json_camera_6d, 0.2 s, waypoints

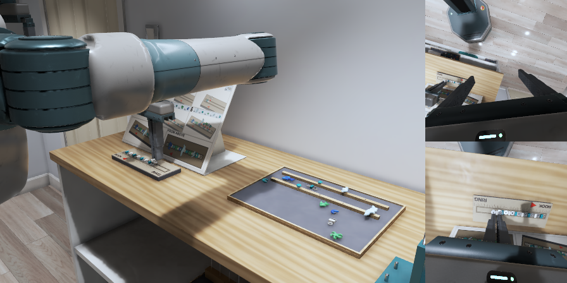R -163 40 1096, 1 94 35, -69 -24 69, 5. L -555 -211 1044, 1 94 34, -94 -11 32, 128. Base. Camera 456, -1 -94 -34
{"right": {"position": [-0.163, 0.040, 1.096], "rotation": [-0.728, 0.246, -0.640, -0.686, -0.245, 0.685], "gripper": 0.005}, "left": {"position": [-0.555, -0.211, 1.044], "rotation": [-0.337, 0.325, -0.884, -0.942, -0.106, 0.320], "gripper": 0.128}, "base": [0.000, 0.000, 0.000]}

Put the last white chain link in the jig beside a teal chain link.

{"right": {"position": [-0.161, 0.041, 1.096], "rotation": [-0.728, 0.246, -0.640, -0.686, -0.245, 0.686], "gripper": 0.000}, "left": {"position": [-0.555, -0.211, 1.044], "rotation": [-0.337, 0.325, -0.884, -0.942, -0.107, 0.319], "gripper": 0.128}, "base": [0.000, 0.000, 0.000]}
